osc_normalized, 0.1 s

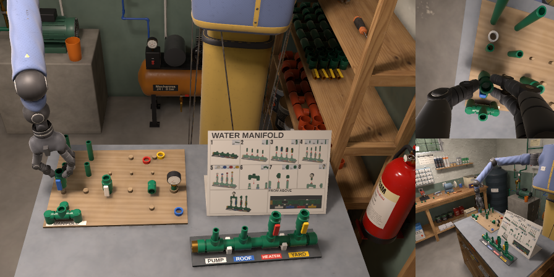R 727 -582 939, -2 7 -100, -29 96 7, 19, tips 0 -21 176, 15 20 177, -15 22 178. Base. Camera 1747 -44 2092, -73 -3 -68, -8 100 5

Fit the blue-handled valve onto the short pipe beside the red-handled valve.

[0.003, 0.002, 0.018, 0.001, -0.005, 0.000, 0.95, 0.000, 0.000, 0.000, 0.000, -0.007, -0.006, 0.000, -0.007, -0.006, 0.000, 0.000, 0.000]
